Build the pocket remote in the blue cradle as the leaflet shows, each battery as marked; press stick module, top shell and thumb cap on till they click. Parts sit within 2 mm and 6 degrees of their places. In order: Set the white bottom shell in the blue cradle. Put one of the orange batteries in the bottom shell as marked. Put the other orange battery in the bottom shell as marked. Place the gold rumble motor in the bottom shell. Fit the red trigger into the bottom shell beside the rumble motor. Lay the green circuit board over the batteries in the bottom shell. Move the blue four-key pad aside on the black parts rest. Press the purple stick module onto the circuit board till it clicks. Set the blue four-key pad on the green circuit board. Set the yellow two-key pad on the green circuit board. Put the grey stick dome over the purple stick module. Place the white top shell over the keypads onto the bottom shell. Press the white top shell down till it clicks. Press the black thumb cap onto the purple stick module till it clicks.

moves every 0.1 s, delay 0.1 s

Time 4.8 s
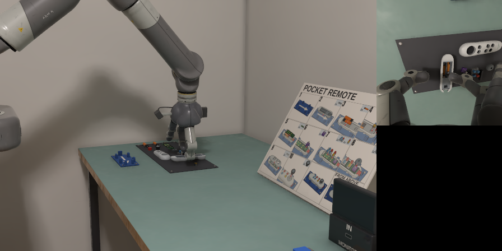C511 R501592616497599513482487597042t500466658i530625657m500531660r470625657e440460565

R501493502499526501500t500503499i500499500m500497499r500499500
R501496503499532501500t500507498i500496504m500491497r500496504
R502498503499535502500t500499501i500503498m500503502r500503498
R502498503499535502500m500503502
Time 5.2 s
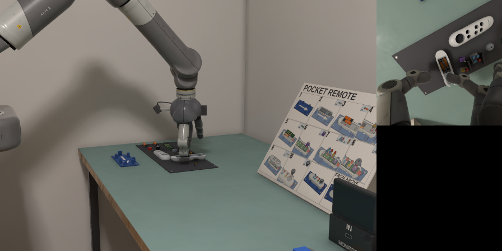C511 R502590617501599511528489595029t500472657i530623659m500524658r470623659e436458571

R502498503499534502500
R502499503499534502500
R502499503500535502500
R501499502500535502500
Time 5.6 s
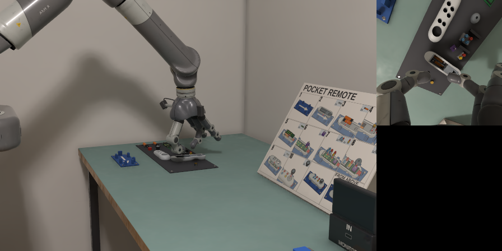C511 R503589618503599510573491567036t500469658i530625657m500528660r470625657e432458578

R501500502500534502500
R502500503500534501500
R502500503501534501500
R501500503501534501500
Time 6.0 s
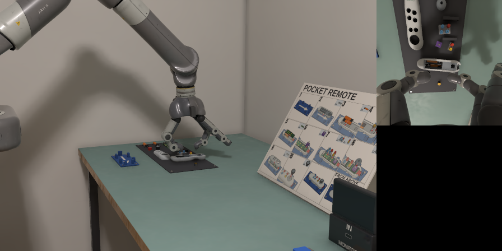C511 R504589619505600508598493520036t500469658i530625657m500528660r470625657e429459584

R502501502501535501500
R502501503502535501500
R502500503502534501500
R501500503502534500500e489505518
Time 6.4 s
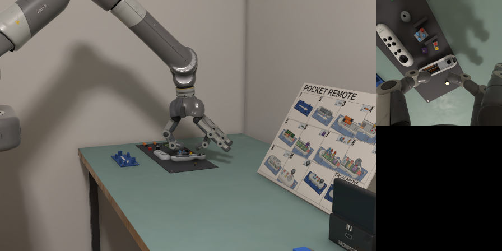C511 R505589620507599507594496467036t500469658i530625657m500528660r470625657e426460591

R501501503502535500500
R501502503502535500500
R502502502502534499500
R502503503501533499500
